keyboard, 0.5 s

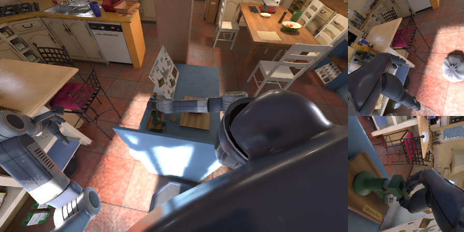R -126 669 525, 5 79 60, -99 -2 11, 13, tips 15 34 124, 24 61 125, 7 61 126, -10 43 56, -22 42 51. L -452 454 233, 0 100 0, 58 0 -81, 96, tips 15 12 123, 21 -106 124, 4 -106 125, -13 -107 122, -28 -104 102. Base. Head -36 56. Camera 1663, 0 83 56, 100 0 0

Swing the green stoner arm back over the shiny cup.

R> d1 f11 x13
